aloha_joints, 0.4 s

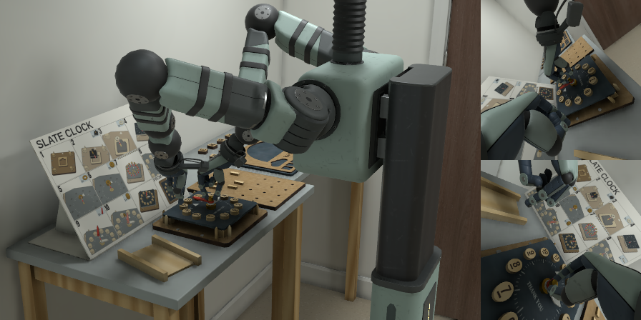R joints 115 1 46 126 48 37 11, 405 -26 72, -1 0 -100, 97 26 -1, 2, tips 13 29 104, 13 49 106, 5 37 56, -8 34 51. L joints 122 44 35 127 16 4 -84, 405 115 111, 0 0 -100, -42 91 0, 0, tips 18 -37 67, 14 -41 105, 5 -36 62, -8 -34 55. Torso joints 769. Base. Camera -424 1337 741, 45 -83 -34, -88 -48 0
[2.133, 0.767, 0.619, 2.212, 0.272, 0.063, -1.459, 0.00, 0.018, -0.037, 0.067, 0.014, -0.041, 0.105, 0.005, -0.036, 0.062, -0.008, -0.034, 0.055, 2.014, 0.020, 0.803, 2.200, 0.836, 0.652, 0.200, 0.02, 0.013, 0.029, 0.104, 0.013, 0.049, 0.106, 0.005, 0.037, 0.056, -0.008, 0.034, 0.051, 0.769, 0.000, 0.000, 0.000]

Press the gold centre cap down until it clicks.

[2.133, 0.768, 0.619, 2.215, 0.272, 0.065, -1.459, 0.00, 0.018, -0.037, 0.067, 0.014, -0.041, 0.105, 0.005, -0.036, 0.062, -0.008, -0.034, 0.056, 2.027, 0.023, 0.810, 2.211, 0.843, 0.645, 0.209, 0.00, 0.013, 0.039, 0.100, 0.015, 0.037, 0.101, 0.005, 0.037, 0.054, -0.008, 0.035, 0.048, 0.769, 0.000, 0.000, 0.000]
